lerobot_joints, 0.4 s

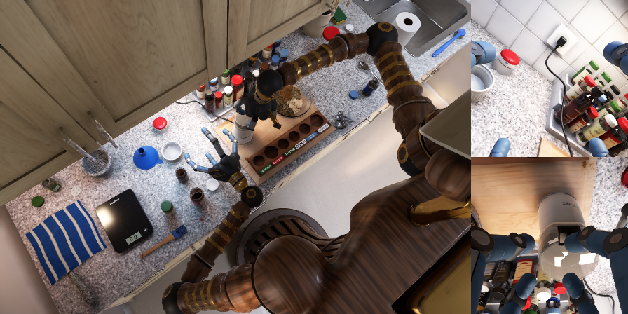R joints 41 79 -95 125 68 -91 42, 568 -90 229, 17 0 -99, 73 67 13, 55, tips 0 -37 179, 38 0 179, 0 37 179, -38 0 179. L joints 75 43 -140 128 -55 -76 -99, 588 118 174, 99 2 -16, 16 -8 98, 165, tips 0 92 179, 92 0 179, 0 -92 179, -92 0 179. Torso joints 523. Base. Camera 171 337 1333, 25 -23 -94, -60 -80 3
{"right_j1.pos": 41.1, "right_j2.pos": 79.1, "right_j3.pos": -95.3, "right_j4.pos": 125.3, "right_j5.pos": 68.5, "right_j6.pos": -90.9, "right_j7.pos": 42.0, "right_grip.pos": 28, "right_thumb_x.pos": 0.0, "right_thumb_y.pos": -37.4, "right_thumb_z.pos": 179.1, "right_index_x.pos": 37.6, "right_index_y.pos": 0.1, "right_index_z.pos": 178.7, "right_middle_x.pos": 0.0, "right_middle_y.pos": 37.4, "right_middle_z.pos": 178.8, "right_ring_x.pos": -37.5, "right_ring_y.pos": 0.1, "right_ring_z.pos": 178.7, "left_j1.pos": 75.3, "left_j2.pos": 42.7, "left_j3.pos": -140.1, "left_j4.pos": 127.8, "left_j5.pos": -54.6, "left_j6.pos": -76.0, "left_j7.pos": -99.1, "left_grip.pos": 84, "left_thumb_x.pos": 0.0, "left_thumb_y.pos": 92.4, "left_thumb_z.pos": 179.2, "left_index_x.pos": 91.7, "left_index_y.pos": 0.0, "left_index_z.pos": 179.2, "left_middle_x.pos": -0.1, "left_middle_y.pos": -92.0, "left_middle_z.pos": 178.8, "left_ring_x.pos": -92.1, "left_ring_y.pos": 0.0, "left_ring_z.pos": 178.6, "t1.pos": 523.1, "forward.pos": 0.0, "left.pos": 0.0, "turn_left.pos": 0.0}

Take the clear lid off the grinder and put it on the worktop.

{"right_j1.pos": 40.8, "right_j2.pos": 79.0, "right_j3.pos": -95.9, "right_j4.pos": 125.1, "right_j5.pos": 67.7, "right_j6.pos": -90.9, "right_j7.pos": 42.2, "right_grip.pos": 28, "right_thumb_x.pos": 0.0, "right_thumb_y.pos": -37.2, "right_thumb_z.pos": 179.1, "right_index_x.pos": 46.7, "right_index_y.pos": -0.8, "right_index_z.pos": 182.7, "right_middle_x.pos": -0.2, "right_middle_y.pos": 37.5, "right_middle_z.pos": 178.8, "right_ring_x.pos": -37.6, "right_ring_y.pos": 0.2, "right_ring_z.pos": 178.7, "left_j1.pos": 74.6, "left_j2.pos": 40.7, "left_j3.pos": -146.9, "left_j4.pos": 131.1, "left_j5.pos": -55.8, "left_j6.pos": -82.7, "left_j7.pos": -75.4, "left_grip.pos": 84, "left_thumb_x.pos": 0.0, "left_thumb_y.pos": 92.6, "left_thumb_z.pos": 179.2, "left_index_x.pos": 92.1, "left_index_y.pos": 0.0, "left_index_z.pos": 179.1, "left_middle_x.pos": -0.1, "left_middle_y.pos": -91.9, "left_middle_z.pos": 179.4, "left_ring_x.pos": -92.6, "left_ring_y.pos": 0.0, "left_ring_z.pos": 178.6, "t1.pos": 523.1, "forward.pos": 0.2, "left.pos": 0.0, "turn_left.pos": 0.0}
